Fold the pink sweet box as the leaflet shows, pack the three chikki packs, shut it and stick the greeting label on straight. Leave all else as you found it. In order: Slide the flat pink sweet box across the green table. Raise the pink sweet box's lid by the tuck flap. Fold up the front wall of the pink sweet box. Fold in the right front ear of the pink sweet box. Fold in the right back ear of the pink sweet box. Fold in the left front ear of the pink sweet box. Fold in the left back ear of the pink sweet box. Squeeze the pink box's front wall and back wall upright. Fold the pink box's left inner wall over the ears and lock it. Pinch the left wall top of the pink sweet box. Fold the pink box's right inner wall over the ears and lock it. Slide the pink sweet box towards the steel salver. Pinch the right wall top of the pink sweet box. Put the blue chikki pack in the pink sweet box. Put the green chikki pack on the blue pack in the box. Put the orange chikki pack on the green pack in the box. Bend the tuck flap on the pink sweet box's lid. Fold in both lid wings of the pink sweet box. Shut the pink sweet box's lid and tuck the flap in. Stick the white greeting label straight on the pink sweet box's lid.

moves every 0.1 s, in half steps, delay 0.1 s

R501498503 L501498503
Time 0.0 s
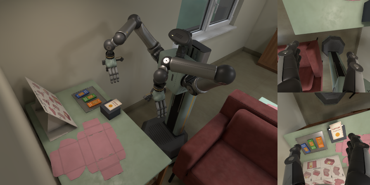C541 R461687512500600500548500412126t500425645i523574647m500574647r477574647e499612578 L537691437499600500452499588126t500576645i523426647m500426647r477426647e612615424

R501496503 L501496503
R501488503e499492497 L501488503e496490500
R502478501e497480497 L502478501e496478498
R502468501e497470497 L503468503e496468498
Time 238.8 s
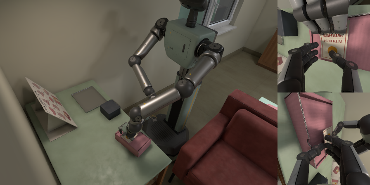C541 R510738432448558437464418455000t500495643i523511646m500509645r477511646e504677546 L496738420480589541564544437029t500523645i523477646m500477646r477477646e570642427

hold
R501494503m500497499 Lt500503500
R501492503t500499500m500499500 Lt500503501
R501492503m500501500r500501500
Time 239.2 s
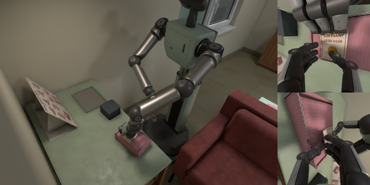C541 R510738432448558437464418455000t500495643i523511646m500509645r477511646e504677546 L496738420480589541564544437028t500523644i523477646m500477646r477477646e569642427

R501494503i500501500 Lt500503501
Rt500499500i500502500m500501500r500502500 Lt500504501
Rt500498500i500503500m500502500r500502500
Rt500496500i500504500m500504500r500504500
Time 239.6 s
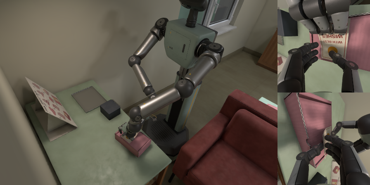C541 R510737432448558437464418455000t500493643i523512646m500510645r477512646e503677546 L496738420480589541564544437029t500523644i523477646m500477646r477477646e569642427

Rt500495500i500502500m500502500r500502500 Lt500504501
Rt500498500i500499500m500498500r500498500 Lt500504501
Rt500495500i500501500m500501500r500501500 Lt500504502
R502496505t500489500i500504500m500505501r500504500
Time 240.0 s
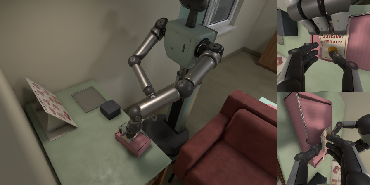C541 R510737431448558437464418455005t500489643i523515646m500513645r477514646e503677546 L496738420480589541564544437029t500524644i523477646m500477646r477477646e569642427

Rt500487501 Lt500505502
R504498506t500489500
Rt500492500
Rm500502500
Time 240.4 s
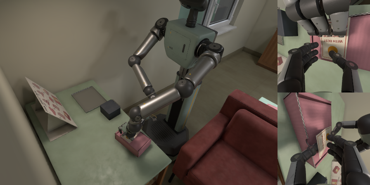C541 R510737432448558437464418455021t500478645i523518646m500517646r477518646e503677546 L496737420480589541564544437029t500524645i523477646m500477646r477477646e570642427

Rt500497500
Rt500499500
Rt500500501m500500501 Lt500506501
Rt500501501
Rt500501501
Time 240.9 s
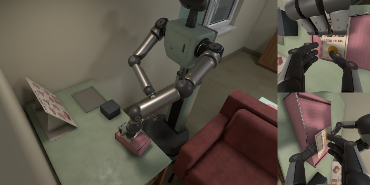C541 R510737432448558437464418455025t500476645i523519647m500519646r477518646e503677546 L496737420480589541564544437029t500524645i523477646m500477646r477477646e569642427

R504496506t500502500 Lt500506502
R505492509t500502500
R510492513t500502500
R512494518t500502500
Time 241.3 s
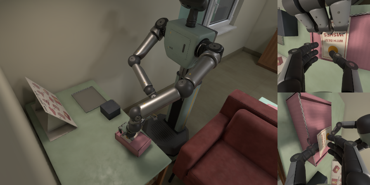C541 R511736433448558437464418455023t500478645i523519647m500518647r477518646e503677547 L496737420480589541564544437030t500524645i523477646m500477646r477477646e569642427

R518494523t500502500
R520494528
R520488539
R513480560
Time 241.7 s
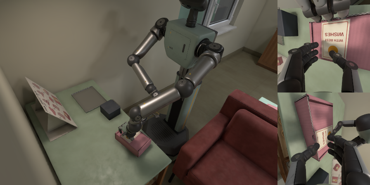C541 R515735438448558437464418455021t500480645i523519647m500518647r477518646e501676548 L496737420480589541564544437030t500524645i523477646m500477646r477477646e569642427

R497470573e451472538
R475464579e443466552 Lt500507501
R460458578e442466564
R457456580e447468573
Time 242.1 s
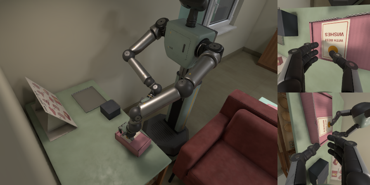C541 R513729453448558437464418455021t500480645i523519647m500518647r477518646e491671556 L496737420480589541564544437030t500524645i523477646m500477646r477477646e569642427

R465464561e462476558
R483482530e485490530
Re499502508
R503500499499500502500e502504501
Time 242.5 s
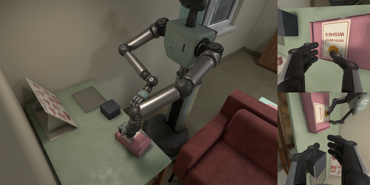C541 R507723464449558437463418455021t500480645i523519647m500518647r477518646e483665567 L495737420480589541564544436031t500526645i523477646m500477646r477477646e569641427

Re503504499
hold
hold
L507486503498498499500t500505501
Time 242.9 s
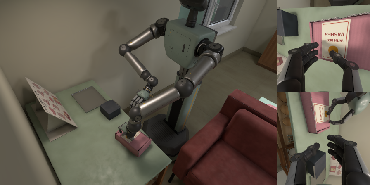C541 R507723463448557437464418455021t500480645i523519647m500518647r477518646e483665567 L495737420480589541564544437031t500525645i523477646m500477646r477477646e569642427

L512472507493498495500t500505501
L527478518478492486500t500500501e536472467
L542494529460488476500t500497499
L547506533453486473500t500496499
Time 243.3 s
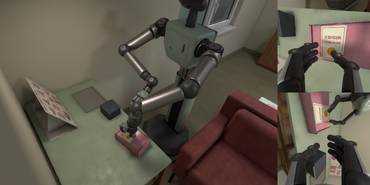C541 R507723463448557437464418455021t500480645i523519647m500518647r477518646e483665567 L499734422485594530570531435034t500529646i523477646m500477646r477477646e575638422

L539514530454486476500
L531524524463488480500
L516528513481494489500
L505526504t500499500
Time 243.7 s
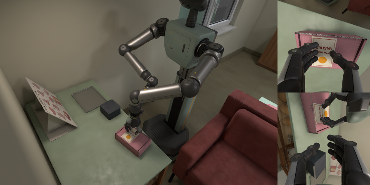C541 R507723463448557437464418455021t500480645i523519647m500518647r477518646e483665567 L507738427499600501578501438031t500526645i523477646m500477646r477477646e575636422

L503514499
Lr500500501
Lt500498500r500499501
Lt500495499i500502500m500502500r500501501
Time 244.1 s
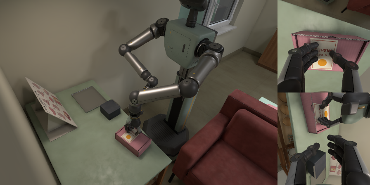C541 R507723463448557437464418455021t500480645i523519647m500518647r477518646e483665567 L507741427499600500578500438030t500525645i523477646m500477646r477477646e573638423

Lt500493498i500503499m500503499r500502500
hold
Lt500503501i500499501m500499501r500499501
L504506500m500498501
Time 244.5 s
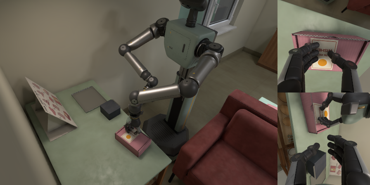C541 R507723463448557437464418455021t500480645i523519647m500518647r477518646e483665567 L507741427499600500578500438022t500519643i523480646m500479646r477478646e574638423

L504510500i500498501
hold
Lr500498502
Lt500503501
L504504500t500504501m500498501
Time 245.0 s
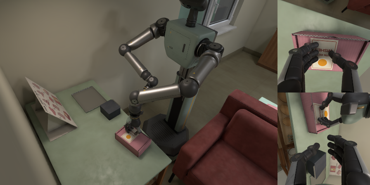C541 R507723463448557437464418455021t500480645i523519647m500518647r477518646e483665567 L507741427499600499578501438027t500523644i523477647m500478646r477478646e574638423

L504490500
L499478493m500499500
L481474479t500500499
L471482466t500499500r500501500
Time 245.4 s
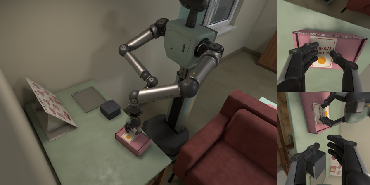C541 R507723463448557437464418455021t500480645i523519647m500518647r477518646e483665567 L506738425500600500578500438031t500526645i523477647m500477647r477476647e574637423

L469498465r500501499
L475512472
L488524486
L499524497
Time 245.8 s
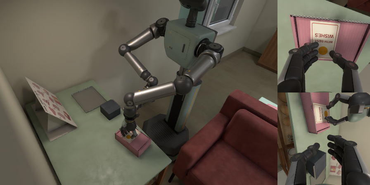C541 R507723463448557437464418455021t500480645i523519647m500518647r477518646e483665567 L500739418500600500578500438030t500525645i523477647m500477647r477477647e567637428

L504514502
hold
Lm500501500
Lr500499501
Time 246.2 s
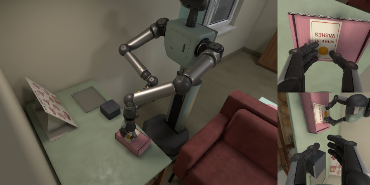C541 R507723463448557436464418455021t500480645i523519647m500518647r477518646e483665567 L500740418499600499578500437030t500525645i523477647m500476646r477477646e566638429

hold
Lr500499502
L504506500
L504492500
L509470499r500498502
L513438495r500499500e514456482
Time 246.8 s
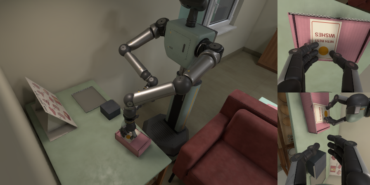C541 R507723463448557437464418455021t500480645i523519647m500518647r477518646e483665567 L500740418500600500578500437030t500525645i523477647m500477646r477477647e566638429

L532422486499500502500r500500499e535440463
L565430476497500507500r500501499e579448438
L593452466497500512500e616466428
L606466461497500516500
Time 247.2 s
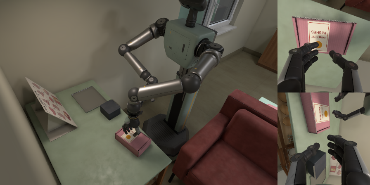C541 R507723463448557437464418455021t500480645i523519647m500518647r477518646e483665566 L507726415497600498578501437030t500525645i523477647m500477646r477477647e577627419

L611472459496502515500
L611474460496502515500
L610472462496502515500
L610472462496502515500
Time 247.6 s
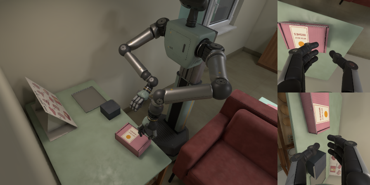C541 R507723463448557437464418455021t500480645i523519647m500518647r477518646e483665567 L530720406485599495577508437030t500525645i523477647m500477646r477477647e609624407

L592476468496500514500
L550488485
L514496497499500502500
hold
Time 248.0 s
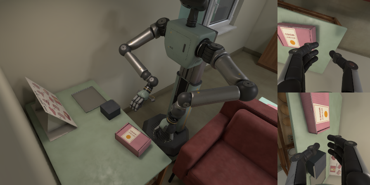C541 R507723463448557437464418455021t500480645i523519647m500518647r477518646e483665567 L548715399476597493576514436030t500525645i523477647m500477646r477477647e635623407

hold
hold
hold
hold
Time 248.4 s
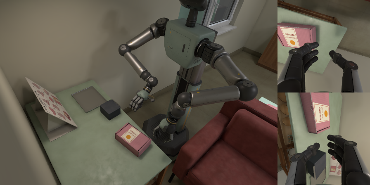C541 R507723463448557437464418455021t500480645i523519647m500518647r477518646e483665567 L547715399476597492576514436030t500525645i523477647m500477646r477477647e635623407

L501498503
hold
hold
hold
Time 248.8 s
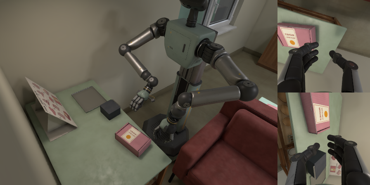C541 R507723463448557437464418455021t500480645i523519647m500518647r477518646e483665567 L548715399476597492576514436030t500525645i523477647m500477646r477477647e635623407

hold
hold
hold
hold
